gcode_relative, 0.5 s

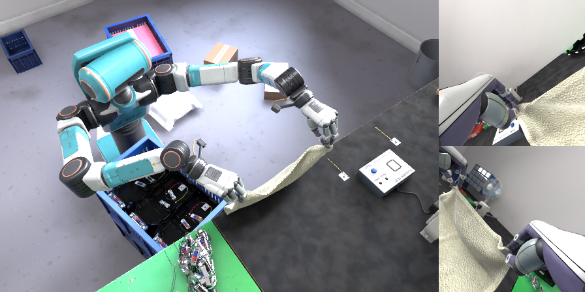R 800 102 904, 43 27 -86, 76 40 51, 0, tips 16 44 119, 23 57 122, 5 56 121, -8 29 64, -17 31 56. L 806 427 921, 51 6 -86, -85 -9 -52, 0, tips 17 -43 120, 24 -58 122, 6 -56 122, -8 -28 64, -17 -31 56. Camera 1191 -187 1819, -51 30 -81, 55 83 -4

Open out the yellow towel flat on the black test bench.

T1 G91 G1 X64.9 Y-0.4 Z-43.4 A2.7 B-0.7 C-1.0 S0.0
T2 G91 G1 X68.2 Y-0.3 Z-47.5 A0.4 B-3.3 C2.1 S0.1
